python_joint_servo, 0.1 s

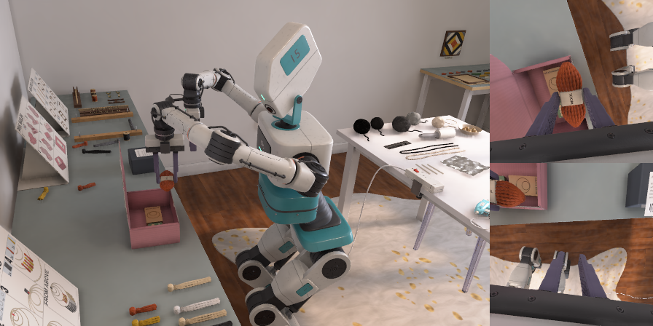R joints 122 45 -93 108 -62 101 -114, 385 -185 201, 0 1 -100, 0 -100 -1, 30. L joints 116 6 -100 69 116 -92 -29, 492 -1 162, 0 0 -100, -100 1 0, 49. Torso joints 194. Base. Camera 492 1324 907, -18 -87 -46, -98 19 4
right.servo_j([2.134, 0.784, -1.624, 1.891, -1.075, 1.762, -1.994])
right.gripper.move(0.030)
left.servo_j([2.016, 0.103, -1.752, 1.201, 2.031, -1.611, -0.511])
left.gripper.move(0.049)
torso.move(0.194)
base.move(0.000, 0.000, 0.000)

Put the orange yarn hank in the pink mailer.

right.servo_j([2.136, 0.789, -1.622, 1.897, -1.074, 1.761, -1.992])
left.servo_j([2.019, 0.101, -1.751, 1.203, 2.031, -1.612, -0.507])
left.gripper.move(0.040)
base.move(0.023, 0.001, 0.070)
